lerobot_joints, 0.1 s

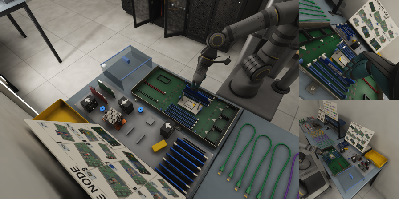R joints 37 -22 -9 134 33 45 -65, 325 -163 67, 0 0 -100, 100 0 0, 2, tips 13 31 105, 18 46 106, 4 46 106. Torso joints 368. Base. Camera 824 6 684, -42 -40 -81, -63 77 -5
{"j1.pos": 37.0, "j2.pos": -21.7, "j3.pos": -9.2, "j4.pos": 133.7, "j5.pos": 32.8, "j6.pos": 45.4, "j7.pos": -65.0, "grip.pos": 2, "thumb_x.pos": 12.9, "thumb_y.pos": 31.0, "thumb_z.pos": 105.0, "index_x.pos": 18.2, "index_y.pos": 45.5, "index_z.pos": 106.1, "middle_x.pos": 3.9, "middle_y.pos": 45.7, "middle_z.pos": 105.7, "t1.pos": 367.9, "forward.pos": 0.0, "left.pos": 0.0, "turn_left.pos": 0.0}

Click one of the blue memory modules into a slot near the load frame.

{"j1.pos": 37.1, "j2.pos": -17.3, "j3.pos": -12.6, "j4.pos": 130.0, "j5.pos": 33.8, "j6.pos": 46.5, "j7.pos": -69.1, "grip.pos": 0, "thumb_x.pos": 12.9, "thumb_y.pos": 34.0, "thumb_z.pos": 104.0, "index_x.pos": 17.2, "index_y.pos": 42.5, "index_z.pos": 105.1, "middle_x.pos": 3.9, "middle_y.pos": 44.6, "middle_z.pos": 104.7, "t1.pos": 367.9, "forward.pos": 0.0, "left.pos": 0.1, "turn_left.pos": 0.0}
